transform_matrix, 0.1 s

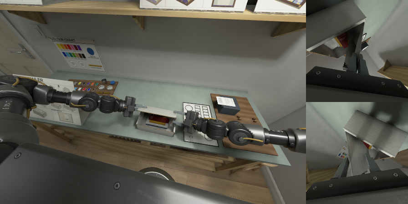R 459 -42 128, 38 83 -41, -72 -2 -70, 50. L 471 147 142, 38 -81 -44, 71 -5 71, 7. Base. Head 13 50. Camera 125 17 647, 62 14 -77, 22 -98 0
right matrix: 0.586 -0.715 0.381 0.459 -0.562 -0.021 0.827 -0.042 -0.583 -0.698 -0.414 0.128; gripper: 0.050
left matrix: 0.595 0.706 0.384 0.471 0.584 -0.051 -0.810 0.147 -0.552 0.707 -0.443 0.142; gripper: 0.007
base: 0.000 0.000 0.000
head: 0.221 0.880

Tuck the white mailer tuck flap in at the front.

right matrix: 0.570 -0.722 0.393 0.462 -0.585 -0.021 0.811 -0.070 -0.577 -0.692 -0.435 0.141; gripper: 0.060
left matrix: 0.595 0.707 0.382 0.471 0.584 -0.054 -0.810 0.147 -0.552 0.705 -0.445 0.141; gripper: 0.000
head: 0.219 0.880
